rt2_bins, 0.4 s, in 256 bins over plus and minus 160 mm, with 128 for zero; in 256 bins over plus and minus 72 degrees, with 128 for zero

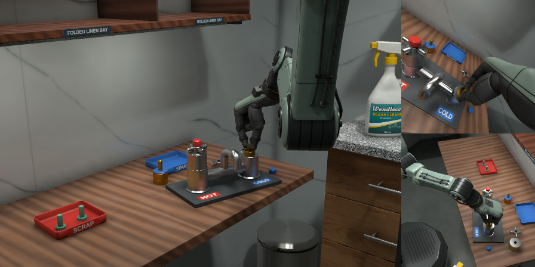R 395 -448 108, 0 -1 -100, 91 -42 0, 0, tips 20 42 149, 22 69 150, 8 54 76, -13 51 67. Camera -122 720 517, 48 -83 -29, -87 -49 -1

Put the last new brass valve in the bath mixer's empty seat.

0 128 128 128 128 128 129 247 128 124 128 128 132 129 128 128 128 128 128 128
